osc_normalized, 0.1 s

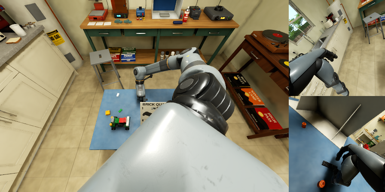R 393 -339 35, 1 0 -100, -72 69 -1, 14, tips 17 25 108, 26 68 109, 6 44 75, -13 41 67. L 433 471 413, 1 0 -100, -100 0 -1, 96, tips 17 13 122, 29 -106 123, 6 -107 125, -18 -107 121. Base. Head -46 58. Camera 98 -50 719, 37 -39 -85, -72 -69 0

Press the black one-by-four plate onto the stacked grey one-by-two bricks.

[-0.003, -0.001, -0.012, 0.000, 0.000, 0.000, 0.70, 0.000, 0.000, 0.000, 0.000, 0.000, 0.000, 0.000, 0.000, 0.000, 0.000, 0.000, 0.000, 0.000, 0.000, 0.000, 0.000, 0.000, 0.000, -1.00, 0.000, 0.000, 0.000, 0.000, 0.000, 0.000, 0.000, 0.000, 0.000, 0.000, 0.000, 0.000, 0.000, 0.000, 0.000, 0.000, 0.000]
